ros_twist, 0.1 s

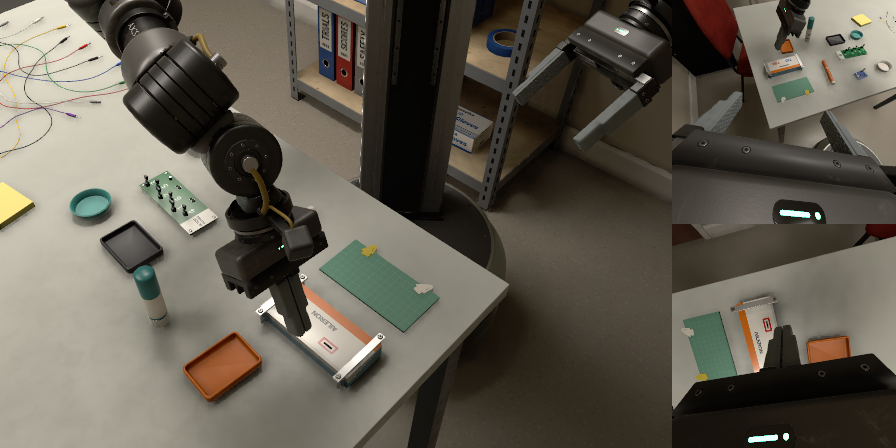R 678 -179 79, 33 27 -91, 74 -67 7, 0. L 493 105 239, 39 -70 -59, -91 -36 -17, 110. Camera 1086 -119 675, -69 -3 -73, -4 100 0

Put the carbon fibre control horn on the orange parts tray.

right_twist: {linear: {x: 0.035, y: -0.190, z: -0.012}, angular: {x: -0.58, y: -0.27, z: -0.10}}
right_gripper: {position: 0.000}
left_twist: {linear: {x: 0.000, y: 0.000, z: 0.000}, angular: {x: 0.00, y: 0.00, z: 0.00}}
left_gripper: {position: 0.110}
